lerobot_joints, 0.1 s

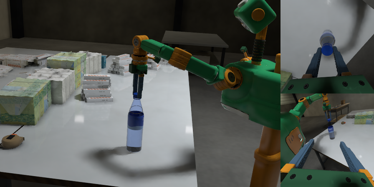R joints 10 43 27 125 -52 91 -19, 267 -113 328, 8 97 -21, 95 -14 -28, 80. L joints -31 118 34 69 -68 97 -105, 342 402 269, 2 0 -100, -98 19 -1, 34. Torso joints 774. Camera -647 1193 681, 74 -60 -31, -62 -78 6
{"right_j1.pos": 10.1, "right_j2.pos": 42.6, "right_j3.pos": 27.3, "right_j4.pos": 124.8, "right_j5.pos": -52.3, "right_j6.pos": 90.8, "right_j7.pos": -19.2, "right_grip.pos": 100, "left_j1.pos": -31.4, "left_j2.pos": 117.5, "left_j3.pos": 34.5, "left_j4.pos": 69.2, "left_j5.pos": -68.1, "left_j6.pos": 97.2, "left_j7.pos": -105.3, "left_grip.pos": 42, "t1.pos": 774.3}

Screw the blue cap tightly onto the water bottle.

{"right_j1.pos": 10.4, "right_j2.pos": 42.8, "right_j3.pos": 27.1, "right_j4.pos": 125.0, "right_j5.pos": -52.3, "right_j6.pos": 90.5, "right_j7.pos": -18.9, "right_grip.pos": 100, "left_j1.pos": -30.6, "left_j2.pos": 117.6, "left_j3.pos": 33.7, "left_j4.pos": 69.6, "left_j5.pos": -68.1, "left_j6.pos": 97.2, "left_j7.pos": -102.3, "left_grip.pos": 0, "t1.pos": 773.1}
